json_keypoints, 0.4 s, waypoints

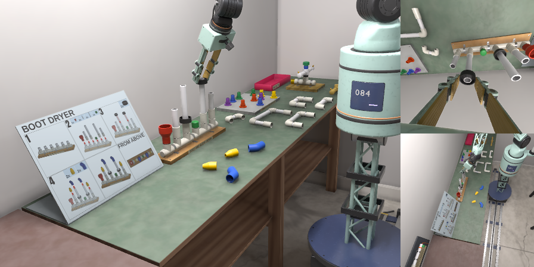R 361 -637 284, -14 -50 -86, 96 -26 0, 50. Base. Camera 1804 311 650, -78 -53 -34, -54 84 -6
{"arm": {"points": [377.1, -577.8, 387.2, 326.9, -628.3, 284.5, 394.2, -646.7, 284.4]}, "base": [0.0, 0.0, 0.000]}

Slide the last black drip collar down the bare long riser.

{"arm": {"points": [378.6, -577.7, 314.4, 329.6, -628.3, 211.8, 393.3, -646.3, 211.6]}, "base": [0.1, 0.0, 0.000]}
